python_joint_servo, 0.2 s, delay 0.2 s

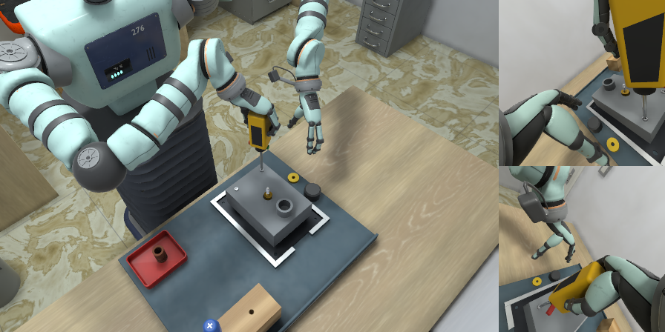R joints 85 17 -60 106 83 -112 106, 419 123 261, 0 2 -100, 89 45 1, 36, tips 14 14 104, 17 63 105, 3 63 105. L joints 69 86 -77 124 73 -39 70, 457 223 179, -7 -29 -95, -97 24 0, 81, tips 12 11 103, 18 -89 104, 4 -89 105. Torso joints 252. Base. Camera 864 -262 877, -49 37 -79, 66 75 -5
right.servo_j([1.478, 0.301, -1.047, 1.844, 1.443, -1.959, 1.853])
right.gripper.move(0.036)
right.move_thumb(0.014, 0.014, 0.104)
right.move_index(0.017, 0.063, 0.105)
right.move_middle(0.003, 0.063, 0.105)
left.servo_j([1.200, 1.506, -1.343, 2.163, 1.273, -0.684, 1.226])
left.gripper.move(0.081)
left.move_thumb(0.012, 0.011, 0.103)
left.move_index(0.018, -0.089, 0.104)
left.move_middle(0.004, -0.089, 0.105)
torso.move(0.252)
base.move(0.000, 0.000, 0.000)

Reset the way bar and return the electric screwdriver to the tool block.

right.servo_j([1.480, 0.298, -1.045, 1.844, 1.448, -1.967, 1.856])
right.gripper.move(0.020)
right.move_thumb(0.014, 0.045, 0.095)
right.move_index(0.017, 0.040, 0.098)
right.move_middle(0.004, 0.053, 0.102)
left.servo_j([1.199, 1.506, -1.343, 2.163, 1.270, -0.684, 1.228])
left.move_thumb(0.013, 0.011, 0.103)
left.move_index(0.018, -0.089, 0.105)
